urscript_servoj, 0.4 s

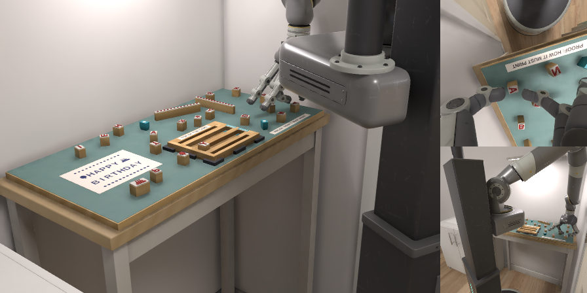R joints 42 53 32 108 -57 40 -85, 552 -128 909, -1 2 -100, -11 99 2, 29, tips 0 -27 158, 30 125 157, 0 25 160, -30 125 157. Torso joints 902. Base. Camera -675 661 1387, 84 -38 -39, -42 -91 -1
servoj([0.7274, 0.9197, 0.5663, 1.8870, -0.9980, 0.6903, -1.4896])
rq_move(207)
set_thumb([0.000, -0.027, 0.158])
set_index([0.030, 0.125, 0.157])
set_middle([0.000, 0.025, 0.160])
set_ring([-0.030, 0.125, 0.157])
set_torso([0.902])
set_base([0.000, 0.000, 0.0000])

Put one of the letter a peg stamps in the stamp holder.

servoj([0.7146, 0.9402, 0.5495, 1.8795, -1.0084, 0.6704, -1.4737])
rq_move(225)
set_thumb([0.000, -0.022, 0.158])
set_middle([0.000, 0.020, 0.160])
set_base([0.000, 0.000, 0.0003])
